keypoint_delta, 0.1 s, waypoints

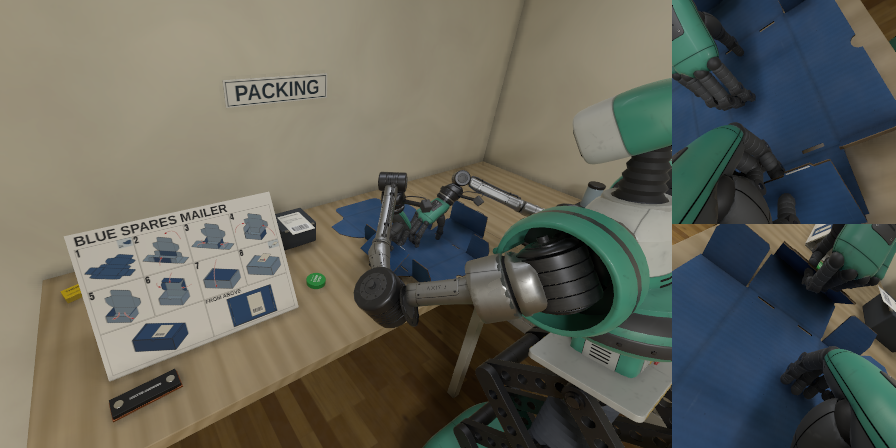R 318 639 961, -1 100 1, -89 -1 -46, 74, tips 15 1 124, 21 92 125, 4 88 124, -12 92 122, -28 93 108. L 177 593 827, -29 92 -28, -64 -40 -66, 0, tips 17 -33 107, 19 -50 108, 6 -45 63, -11 -43 56, -22 -42 51. Base. Camera 1456, 2 52 85, 100 -3 0

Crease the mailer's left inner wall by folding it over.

R499520501503498498511502502t500504501i500498501m500502501r500500500 L498508504498498495504501501t500497497i502507494m500500500r500501500l500500500 B500500500
